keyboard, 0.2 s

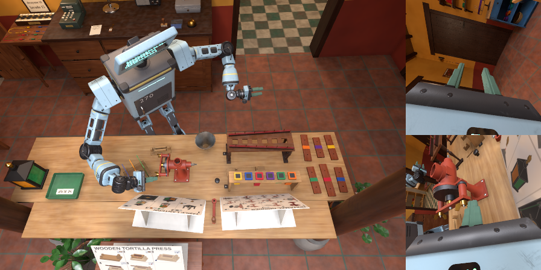R -343 1288 488, 73 58 36, 0 53 -85, 0. L 336 1273 1106, 99 -2 12, 2 100 2, 42. Base. Camera 1454, -4 86 51, 100 5 0

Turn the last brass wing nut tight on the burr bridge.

R> a1 f5 w2
